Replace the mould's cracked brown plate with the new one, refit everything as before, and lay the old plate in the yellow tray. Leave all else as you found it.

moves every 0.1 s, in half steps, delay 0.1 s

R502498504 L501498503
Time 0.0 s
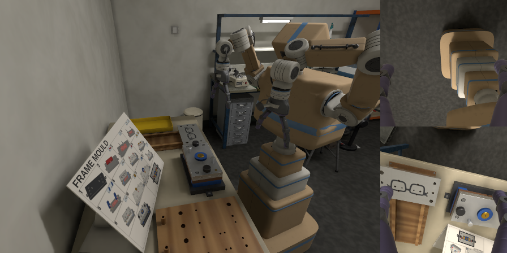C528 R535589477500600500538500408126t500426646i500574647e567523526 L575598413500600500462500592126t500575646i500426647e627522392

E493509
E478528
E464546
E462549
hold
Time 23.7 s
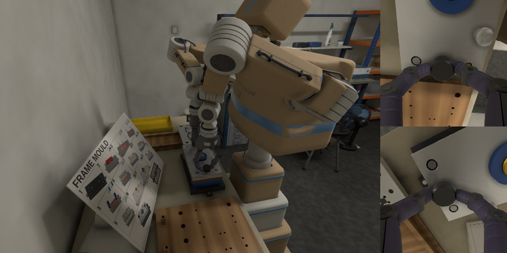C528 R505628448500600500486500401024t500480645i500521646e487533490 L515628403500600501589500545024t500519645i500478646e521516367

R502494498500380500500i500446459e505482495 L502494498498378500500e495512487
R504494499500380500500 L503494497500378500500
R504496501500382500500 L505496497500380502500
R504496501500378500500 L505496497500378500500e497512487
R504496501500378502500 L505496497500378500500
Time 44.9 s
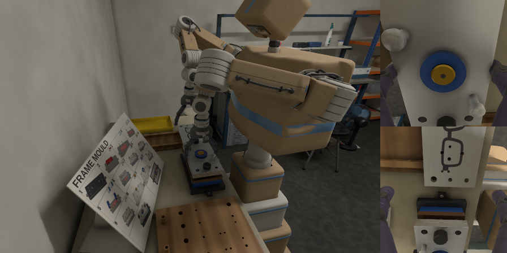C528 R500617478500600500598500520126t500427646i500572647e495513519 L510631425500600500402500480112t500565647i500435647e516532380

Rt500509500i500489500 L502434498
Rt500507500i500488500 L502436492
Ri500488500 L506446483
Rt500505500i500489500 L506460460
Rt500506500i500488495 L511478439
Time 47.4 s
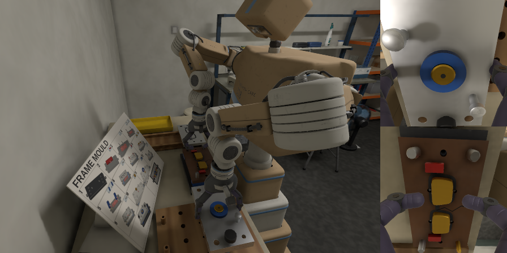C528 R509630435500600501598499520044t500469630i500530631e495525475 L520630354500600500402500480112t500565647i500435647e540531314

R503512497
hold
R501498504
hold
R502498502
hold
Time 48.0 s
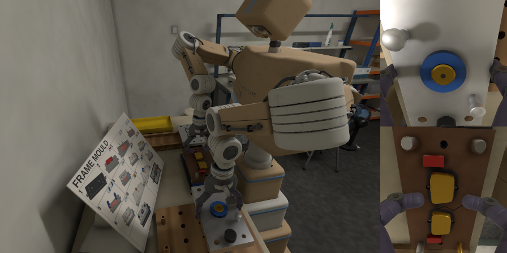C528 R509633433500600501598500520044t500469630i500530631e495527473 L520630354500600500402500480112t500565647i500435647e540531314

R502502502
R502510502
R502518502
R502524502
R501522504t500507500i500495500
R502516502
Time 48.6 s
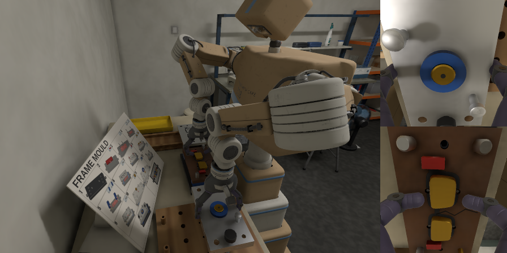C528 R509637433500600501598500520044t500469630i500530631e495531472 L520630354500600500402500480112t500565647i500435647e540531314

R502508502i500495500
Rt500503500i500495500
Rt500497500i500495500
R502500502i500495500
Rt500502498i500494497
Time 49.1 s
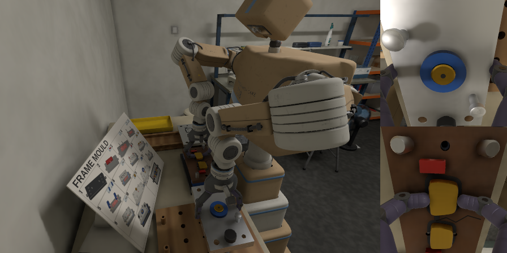C528 R509639433500600501598500520031t500475630i500523631e495533471 L520630354500600500402500480112t500565647i500435647e540531314

Rt500514494i500480489
Rt500523488i500469478e495510505
R502498502t500523486i500467475
Rt500524485i500465474
Re495510505
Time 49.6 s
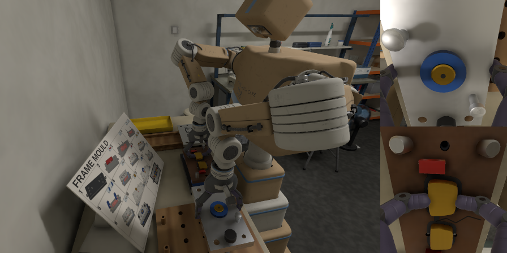C528 R509640433500600500598500520027t500477629i500521629e494534472 L520630354500600500402500480112t500565647i500435647e540531314

hold
R502500502t500524485
hold
hold
R503492503
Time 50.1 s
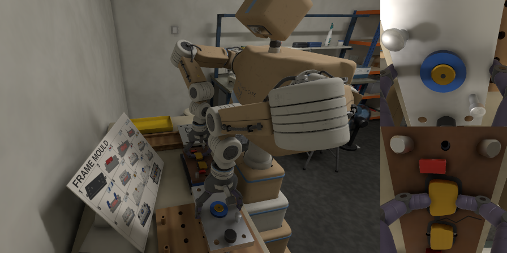C528 R509640433500600500598500520027t500477629i500521630e493535472 L520630354500600500402500480112t500565647i500435647e540531314

R503484503
R502466502
R501450506
R499450522
R497462544
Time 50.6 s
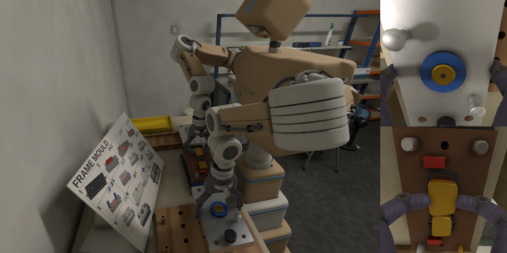C528 R509632434500600500598500520027t500477630i500521630e494531474 L520630354500600500402500480112t500565647i500435647e540531314

R491478578e482476566
R486492605e477482587
R485498619e478488604
R483498627e484492615
R484496630e494494622
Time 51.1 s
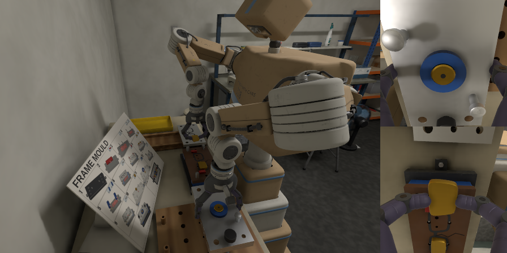C528 R505629458500600500598500520027t500477630i500521630e489525493 L520630354500600500402500480112t500565647i500435647e540531314

R484496630e504502634
R484498630e515524648
R483498625e530542656
R484502621
R488510606
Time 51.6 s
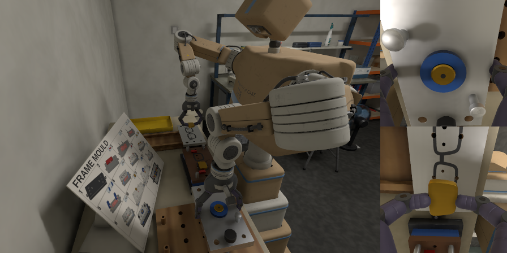C528 R501629491500600500598500520027t500477630i500521630e492528531 L520630354500600500402500480112t500565647i500435647e541531314

R492528574e537546575
R495546542e516554540
R498548518e500546510
R501538506e496536501
R502518500
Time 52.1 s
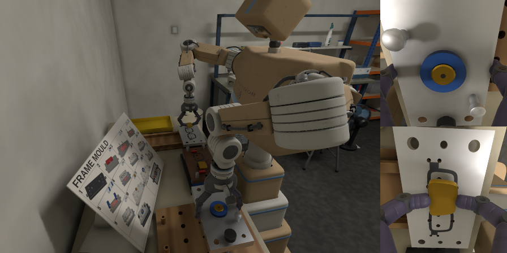C528 R499638505500600500598500520027t500477630i500521630e500540550 L520630354500600500402500480112t500565647i500435647e540532314

hold
hold
hold
R500502500
R500508500
R502508500
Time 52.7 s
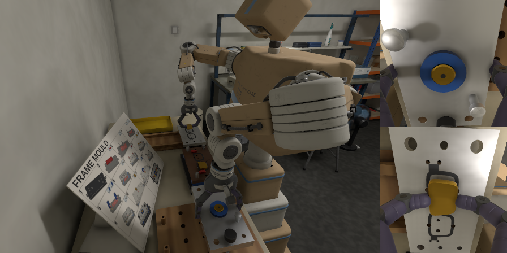C528 R498641505500600500598500520027t500477630i500521630e500543550 L520630354500600500402500480112t500565647i500435647e540532314

R502506500
hold
R502502500
R502504500
R502504500
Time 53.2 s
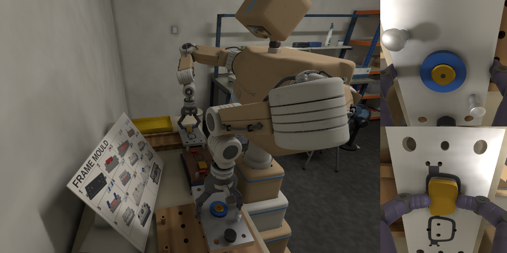C528 R498643505500600500598500520027t500477630i500521630e499544550 L520630354500600500402500480112t500565647i500435647e540532314

Re499510504
R502498500
hold
hold
R502500500
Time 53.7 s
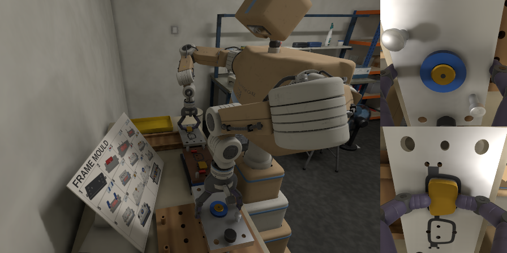C528 R498644505500600500598500520027t500477630i500521630e499546550 L520630354500600500402500480112t500565647i500435647e540531314

R502502500
R504504501
R504502501
R502500500
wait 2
Rt500519489i500471481
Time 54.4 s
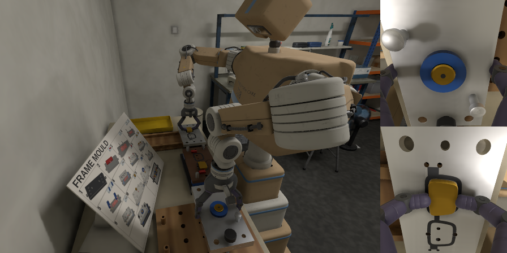C528 R498645505500600500598500520027t500477630i500521630e499547550 L520630354500600500402500480112t500565647i500435647e540531314

Rt500507497i500488496
Rt500499500i500500501
R502496500t500497500i500503500
Rt500495500i500505500
Rt500491501i500509499
Rt500494500
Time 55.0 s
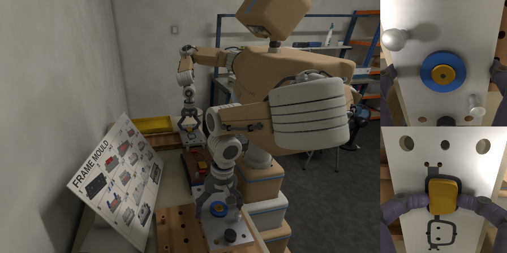C528 R498645505500600500598500520033t500474630i500524631e499547550 L520630354500600500402500480112t500565647i500435647e540532314

Rt500497500i500505500
R503494503
R503482503t500501500
R502464500
R501442496
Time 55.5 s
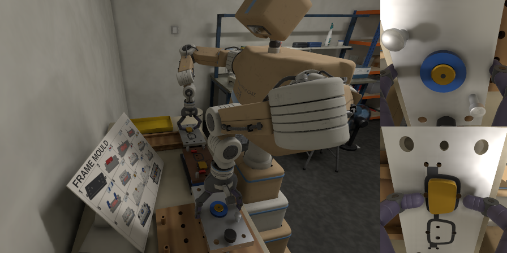C528 R499643505500600500598500520045t500469630i500530631e500546550 L520630354500600500402500480112t500565647i500435647e540531314

R505428487
R508444461
R512468433498500500500e459470432
R517488403496500499500e445480402
R519494383496500499500
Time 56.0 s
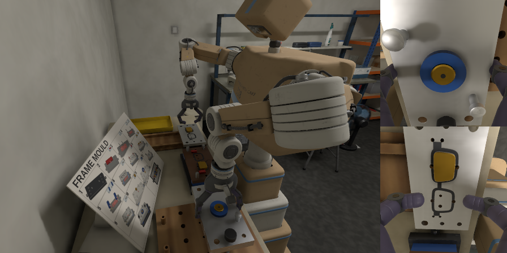C528 R500630497500600500598500520045t500469630i500530631e496537544 L520630354500600500402500480112t500565647i500435647e540532314

R521498374496500499500
R523498374496500499500
R525498374494500499500
R523498374494500499500e496502376
R522498378494500499500
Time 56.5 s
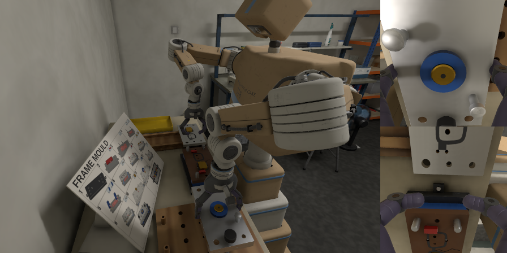C528 R505630464500600497598500520045t500469630i500530631e485536509 L520630354500600500402500480112t500565647i500435647e540531314

R521496376
R521496376494500499500
R520498379494500501500
R519498394494500501500
R517500412
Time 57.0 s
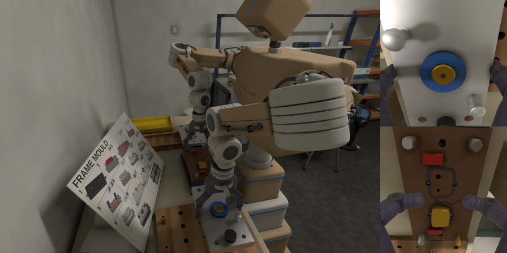C528 R510630430502600494598500520045t500469630i500530631e490538479 L520630354500600500402500480112t500565647i500435647e540531314

R510508445
R503514474
R501510494
hold
R502498502
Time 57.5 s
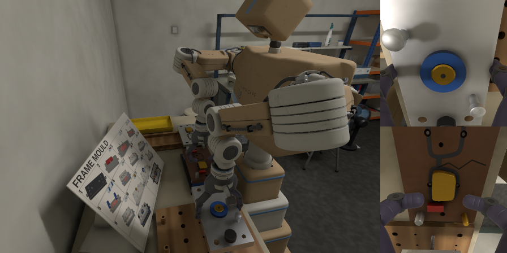C528 R512632416502600493598500520045t500469630i500530631e495541468 L520630354500600500402500480112t500565647i500435647e540531314

R502498502498500500500
hold
hold
hold
hold
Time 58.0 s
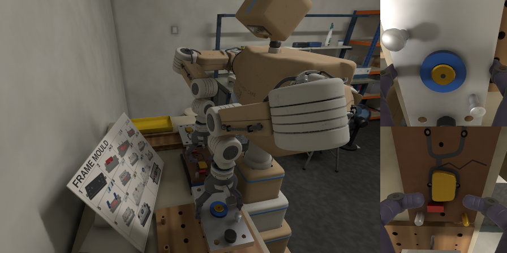C528 R512633416502600492598500520045t500469630i500530631e495541468 L520630354500600500402500480112t500565647i500435647e540531314

hold
R501496504
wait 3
R503506505
R503516505
R503524503
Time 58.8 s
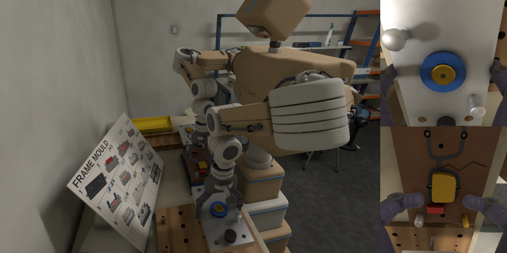C528 R512634417502600492598500520045t500469630i500530631e495541469 L520630354500600500402500480112t500565647i500435647e540531314

R502526502t500507500i500495500
R502520502
R501510504i500495500
R502504502t500503500i500495500
Rt500502500i500495500
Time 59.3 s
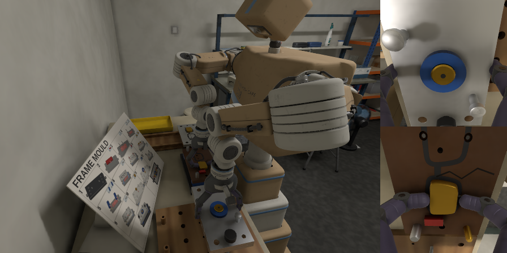C528 R512639417502600492598500520033t500476630i500526631e495545468 L520630354500600500402500480112t500565647i500435647e540531314

R503498503i500495500
Rt500501498i500494497
R502500502t500511493i500480489
Rt500520487i500469478
Rt500523486i500467475
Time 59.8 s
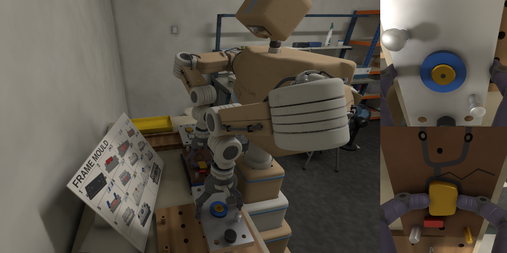C528 R512640417502600492598500520028t500477629i500521629e495546468 L520630354500600500402500480112t500565647i500435647e540531314

R502498502t500524486i500466476
hold
Ri500465475
hold
hold
R503494503
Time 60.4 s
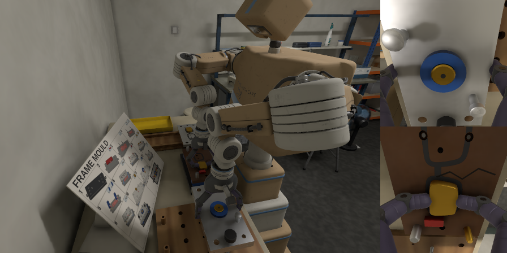C528 R512640417502600492598500520027t500478629i500522630e495546468 L520630354500600500402500480112t500565647i500435647e540531314

R503484503e500484498
R502464502
R501450506
R499450522
R497462544
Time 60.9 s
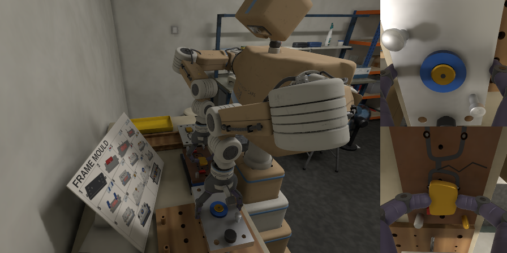C528 R512632417502600491598500520027t500477630i500521630e495541469 L520630354500600500402500480112t500565647i500435647e540531314

R491478578
R486490605
R484498623
R484498630
R484498630e484490621
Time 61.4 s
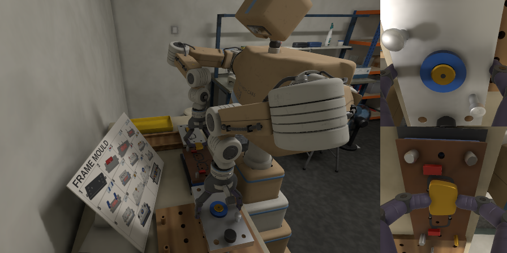C528 R508629441502600491598500520027t500477630i500521630e487537488 L520630354500600500402500480112t500565647i500435647e540531314

R483498627t500524484
R483498629
R484498630
R487502618
R488510602
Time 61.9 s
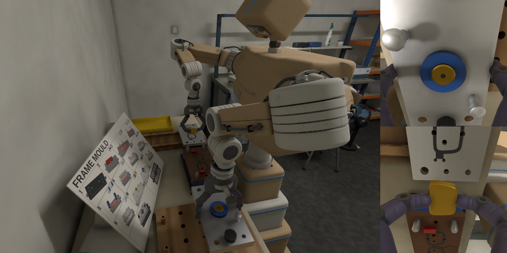C528 R504629475502600491598500520027t500478630i500521630e487536524 L520630354500600500402500480112t500565647i500435647e540531314

R490528576
R495546544e515534536
R498546518e501530506
R501536504
R502520500
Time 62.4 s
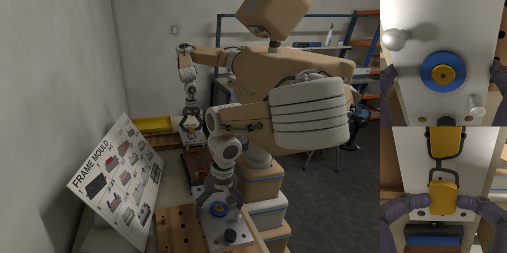C528 R502639489502600492598499520027t500478630i500521630e494543541 L520630354500600500402500480112t500565647i500435647e540531314

R504504501500500502500
hold
hold
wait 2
R500496500
R500496498
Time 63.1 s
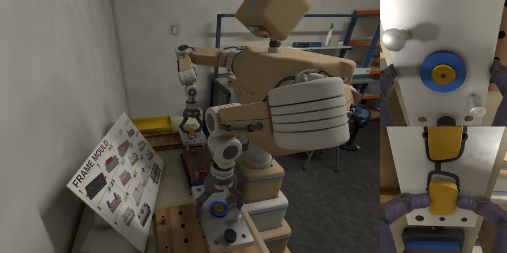C528 R502640489501600491598500520027t500478630i500521630e494546541 L520630354500600500402500480112t500565647i500435647e540531314

hold
hold
hold
R504504501
R504510501
R503510503
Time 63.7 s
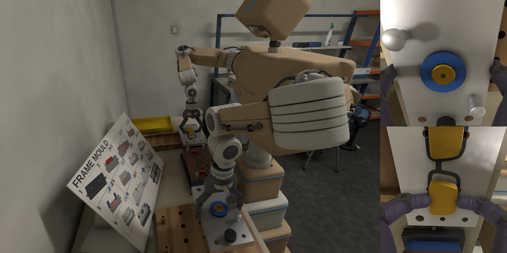C528 R502641488501600491598500520027t500478630i500521630e493546541 L520630354500600500402500480112t500565647i500435647e540531314

R502506502
R502504502
R502502500
R502502500
R502502500
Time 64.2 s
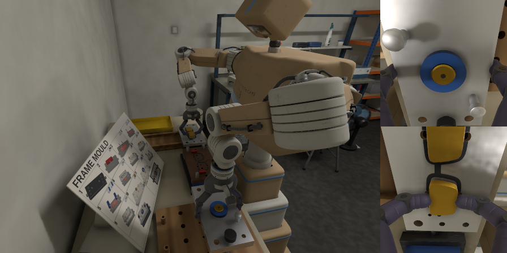C528 R502643488501600492598500520027t500478630i500521630e493548541 L520630354500600500402500480112t500565647i500435647e540531314

hold
hold
R504498501
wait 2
R502500500
R502502500
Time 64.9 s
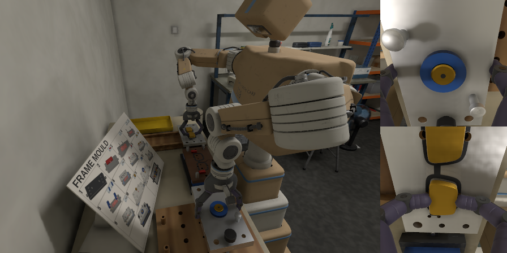C528 R502644488501600491598500520027t500478630i500521630e493548540 L520630354500600500402500480112t500565647i500435647e540531314

R502504500
R502504500
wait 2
Rt500513493i500479489
Rt500500499i500499500
R502498500t500498500i500502500
Rt500496500i500504500
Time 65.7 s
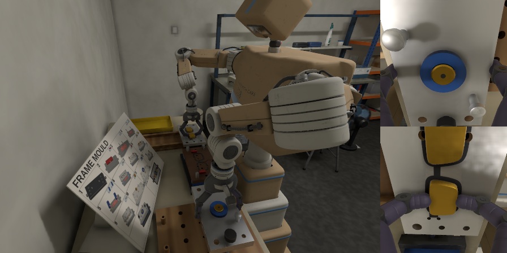C528 R502645488501600491598500520027t500477629i500521630e493549540 L520630354500600500402500480112t500565647i500435647e540531314

Rt500492500i500508500
Rt500492500i500509500
R502496502t500495500i500507500
Rt500499501
R502494500i500501501
